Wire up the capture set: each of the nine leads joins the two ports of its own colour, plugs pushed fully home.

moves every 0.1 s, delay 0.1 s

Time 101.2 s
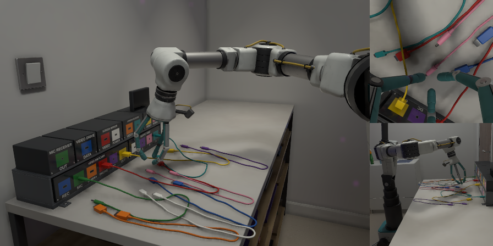C515 R474585466480597516460507409025t500481699i516509699m484510700e566512498

R504514496493500491500
R502515497496500495500
R501516498
R501516498
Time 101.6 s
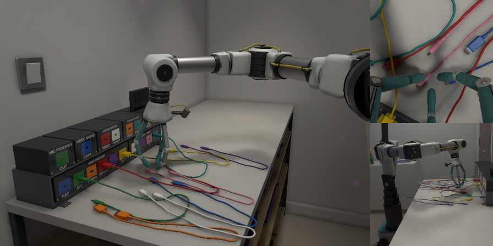C515 R476590465490599508461503408025t500481699i516509699m484510700e564515497

R500515499
R500514499
R501514499
R501510499
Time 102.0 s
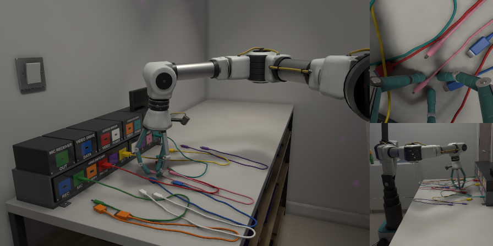C515 R476596464490599507461503408024t500481699i516509698m484510700e563518497

Rt500502500i500501501m502498500
Rt500504500i500500502m504497500
Rm504497500
Rt500504500m505498500
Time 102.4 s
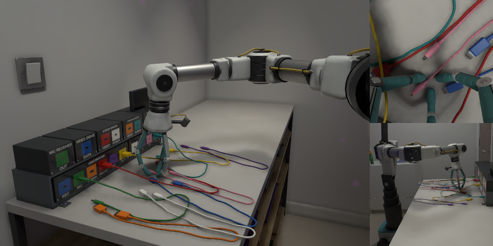C515 R476596464490599507461503408019t500483699i513508697m486507700e563518497

Rt500504500i500500502m505498500
Ri500500502m505498500
Rt500504500m505498500
Ri499500502m505498500
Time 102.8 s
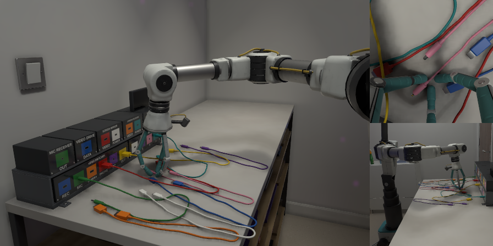C515 R476596464490599507461503408013t500486699i511506697m490505700e563518497

Rt500504500i499500502m504498500
Rm504498500
Rt500504501i499500502m504498500
Ri499500501m504498500
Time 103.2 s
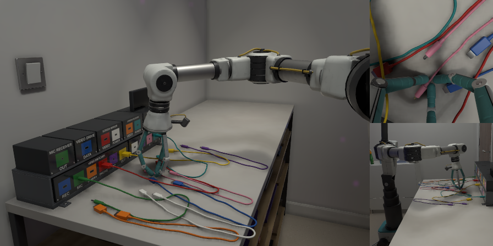C515 R476596464490599507461503408007t500488699i508505698m494504699e563518497

Rt500504500i499499501m499500500
Rt500500499i498498501m499500500
hold
Ri498498501
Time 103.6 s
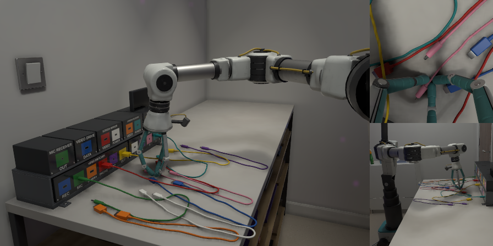C515 R476596464490599507461503408004t500489699i506504698m494504699e563518497

Rt500499500i498499501
Rt500499501
hold
Rt500498501i498500502
Ri498499501
hold
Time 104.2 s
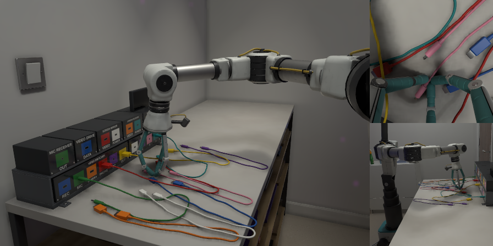C515 R476596464490599507461503408004t500487699i505502698m494503699e563518497

Ri497499501
hold
hold
Ri497499501
